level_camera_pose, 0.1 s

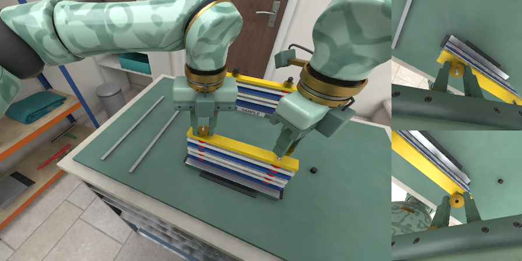R 173 252 199, 0 100 2, 85 -1 52, 25. L 17 275 266, 0 100 1, 100 0 -3, 25. Base. Head 8 46. Camera 425, 0 73 69, 100 0 0
R543563300500600502585499552025 L504569316500600501600500497025 B500500500 E500500

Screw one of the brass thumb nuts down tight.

R543566300500600501585499552016 L504569316500600501600500497016
